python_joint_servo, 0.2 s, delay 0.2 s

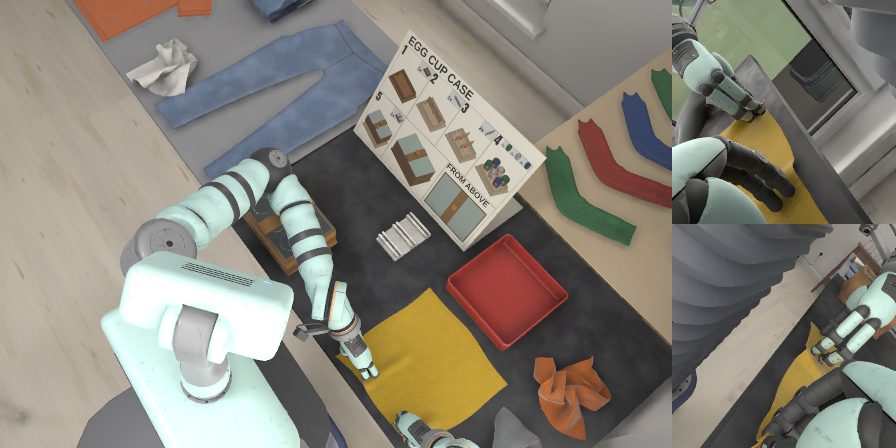R joints 4 47 -10 129 105 -98 -22, 302 -207 13, 0 1 -100, -1 100 1, 0, tips 15 40 101, 18 48 105, 5 44 103. L joints 71 38 -87 124 58 -57 44, 300 -39 15, 0 0 -100, -12 99 0, 45, tips 13 -11 104, 18 -68 105, 3 -68 106. Torso joints 200. Base. Camera 122 -228 1228, 24 36 -90, 82 -57 0
right.servo_j([0.077, 0.814, -0.183, 2.257, 1.838, -1.715, -0.388])
right.gripper.move(0.000)
right.move_thumb(0.015, 0.040, 0.101)
right.move_index(0.018, 0.048, 0.105)
right.move_middle(0.005, 0.044, 0.103)
left.servo_j([1.243, 0.656, -1.523, 2.172, 1.004, -0.989, 0.763])
left.gripper.move(0.045)
left.move_thumb(0.013, -0.011, 0.104)
left.move_index(0.018, -0.068, 0.105)
left.move_middle(0.003, -0.068, 0.106)
torso.move(0.200)
base.move(0.000, 0.000, 0.000)

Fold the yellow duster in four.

right.servo_j([0.076, 0.812, -0.183, 2.254, 1.836, -1.715, -0.391])
right.move_thumb(0.017, 0.064, 0.086)
right.move_index(0.017, 0.026, 0.093)
right.move_middle(0.004, 0.036, 0.099)
left.servo_j([1.202, 0.672, -1.512, 2.176, 0.947, -0.947, 0.745])
left.move_thumb(0.012, -0.010, 0.104)
